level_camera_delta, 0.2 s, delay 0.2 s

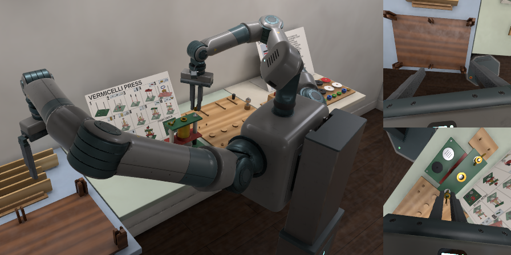R 41 871 1464, 0 100 0, -95 0 32, 17. L -382 739 905, 0 100 0, 64 0 77, 128. Base. Camera 1080, 1 56 83, 100 -3 0

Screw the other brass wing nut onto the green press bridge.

R500516500500500500490 L500500500500500500500 B500500500
